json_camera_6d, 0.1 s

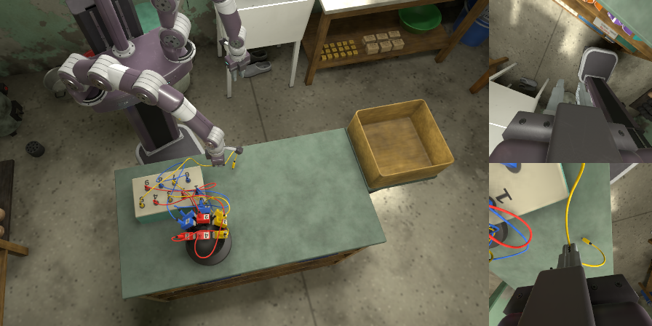R -100 2 1426, 5 42 91, -9 -90 43, 3. L -30 -376 1478, -1 41 91, -85 47 -22, 26. Base. Camera 1446, 1 -41 -91
{"right": {"position": [-0.100, 0.002, 1.426], "rotation": [-0.995, 0.104, 0.004, -0.092, -0.900, 0.425], "gripper": 0.003}, "left": {"position": [-0.030, -0.376, 1.478], "rotation": [0.519, 0.782, -0.345, -0.855, 0.468, -0.223], "gripper": 0.026}, "base": [0.000, 0.000, 0.000]}

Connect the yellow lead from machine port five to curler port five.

{"right": {"position": [-0.117, 0.002, 1.453], "rotation": [-0.996, 0.081, -0.025, -0.084, -0.906, 0.414], "gripper": 0.000}, "left": {"position": [-0.030, -0.376, 1.478], "rotation": [0.519, 0.783, -0.344, -0.855, 0.468, -0.224], "gripper": 0.026}, "base": [0.000, 0.000, 0.000]}
